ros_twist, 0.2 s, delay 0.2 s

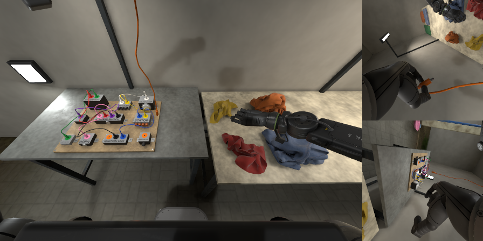R 492 -259 221, 86 13 -50, -15 99 1, 32, tips 13 9 91, 13 70 91, 5 37 62, -8 33 55, -18 33 50. L 483 90 620, 93 -2 -37, 0 100 -6, 2, tips 16 -29 90, 15 -48 91, 6 -38 53, -8 -36 47, -19 -36 42. Base. Head 0 50. Camera 130 -1 621, 64 0 -77, 0 -100 0

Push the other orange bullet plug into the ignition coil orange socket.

right_twist: {linear: {x: 0.000, y: 0.000, z: 0.000}, angular: {x: 0.00, y: 0.00, z: 0.00}}
right_gripper: {position: 0.032}
right_thumb: {thumb_x: 0.000, thumb_y: 0.000, thumb_z: 0.000}
right_index: {index_x: 0.000, index_y: 0.000, index_z: 0.000}
right_middle: {middle_x: 0.000, middle_y: 0.000, middle_z: 0.000}
right_ring: {ring_x: 0.000, ring_y: 0.000, ring_z: 0.000}
right_little: {little_x: 0.000, little_y: 0.000, little_z: 0.000}
left_twist: {linear: {x: 0.000, y: 0.000, z: 0.000}, angular: {x: 0.00, y: 0.00, z: 0.00}}
left_gripper: {position: 0.000}
left_thumb: {thumb_x: -0.008, thumb_y: 0.001, thumb_z: -0.001}
left_index: {index_x: 0.000, index_y: 0.000, index_z: 0.000}
left_middle: {middle_x: 0.000, middle_y: 0.000, middle_z: 0.000}
left_ring: {ring_x: 0.000, ring_y: 0.000, ring_z: 0.000}
left_little: {little_x: 0.000, little_y: 0.000, little_z: 0.000}
cmd_vel: {linear: {x: 0.000, y: 0.000}, angular: {z: 0.00}}
head: {pan: 0.00, tilt: 0.00}
